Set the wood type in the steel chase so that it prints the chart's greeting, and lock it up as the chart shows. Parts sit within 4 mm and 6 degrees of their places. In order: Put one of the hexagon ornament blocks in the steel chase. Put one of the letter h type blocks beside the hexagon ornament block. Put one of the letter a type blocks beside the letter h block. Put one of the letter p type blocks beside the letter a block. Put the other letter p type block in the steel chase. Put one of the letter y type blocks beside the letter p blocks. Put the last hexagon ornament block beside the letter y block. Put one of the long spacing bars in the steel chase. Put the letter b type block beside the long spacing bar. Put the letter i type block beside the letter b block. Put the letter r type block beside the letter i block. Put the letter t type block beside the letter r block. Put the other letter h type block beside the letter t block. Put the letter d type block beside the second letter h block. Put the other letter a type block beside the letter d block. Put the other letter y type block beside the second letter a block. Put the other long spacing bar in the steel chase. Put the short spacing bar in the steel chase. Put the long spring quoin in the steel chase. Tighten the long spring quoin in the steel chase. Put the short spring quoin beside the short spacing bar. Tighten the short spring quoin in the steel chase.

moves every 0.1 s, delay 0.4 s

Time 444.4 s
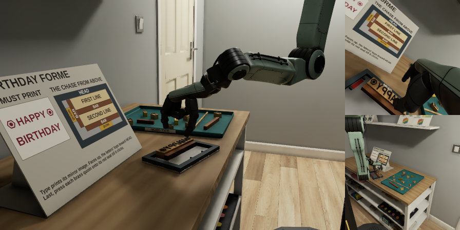C514 R504570486483598509413480544031t520522649i519591650m508553589r487548579e617525518

R503499532500485499500i500497500m500500501r500500501
R503500532500485499500t500501500i499500500m500500501
R503500532500485499500t500501500
R503500531501485499500i500501500
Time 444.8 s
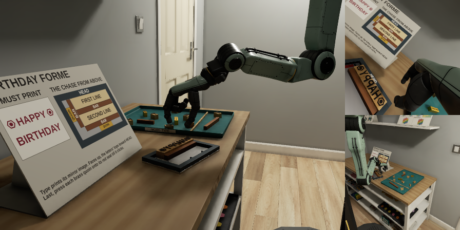C514 R506569502484599503403484518024t519525648i520585650m508553588r487548579e628526524

R502500530501485498500
R502501532501484498500
R503501535501483498500
R503501537501482498500
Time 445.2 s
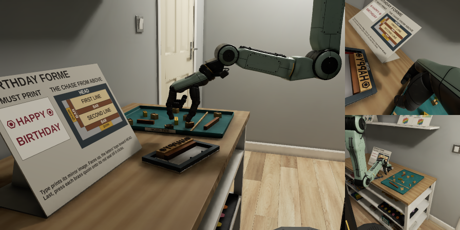C514 R507569516486599499401486495023t520527648i520585650m508552589r487549579e630525524

R503502540501480498500
R503503545501478497500
R503503549502476497500
R504503551502474497500
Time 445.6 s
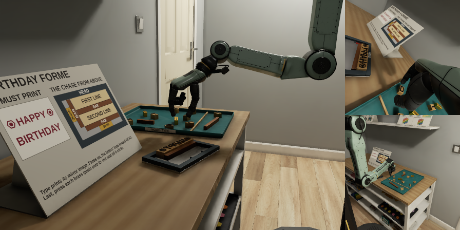C514 R509569531489599496405488470022t520527648i520585650m508552590r487549579e623525525

R504503549502475497500
R504503543502479497500
R503503534502483497500
R502501522502488498500
